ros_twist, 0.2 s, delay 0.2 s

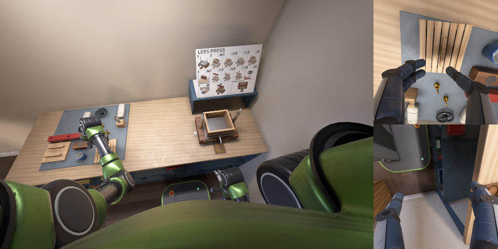R 129 -213 864, 25 0 -97, 97 0 25, 126, tips 0 -75 146, 12 74 147, -12 74 147. L 484 496 905, 0 0 -100, -8 100 0, 39, tips 0 29 145, 12 -28 147, -12 -28 147. Base. Head -9 60. Camera 97 -9 1686, 49 -7 -87, -15 -99 0

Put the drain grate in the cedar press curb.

right_twist: {linear: {x: -0.002, y: 0.001, z: 0.001}, angular: {x: 0.00, y: 0.00, z: 0.00}}
right_gripper: {position: 0.126}
right_thumb: {thumb_x: 0.000, thumb_y: 0.000, thumb_z: 0.000}
right_index: {index_x: 0.000, index_y: 0.000, index_z: 0.000}
right_middle: {middle_x: 0.000, middle_y: 0.000, middle_z: 0.000}
left_twist: {linear: {x: -0.008, y: 0.010, z: -0.128}, angular: {x: 0.00, y: 0.00, z: 0.00}}
left_gripper: {position: 0.039}
left_thumb: {thumb_x: 0.000, thumb_y: 0.000, thumb_z: 0.000}
left_index: {index_x: 0.000, index_y: 0.000, index_z: 0.000}
left_middle: {middle_x: 0.000, middle_y: 0.000, middle_z: 0.000}
cmd_vel: {linear: {x: 0.000, y: 0.000}, angular: {z: 0.00}}
head: {pan: 0.00, tilt: 0.00}
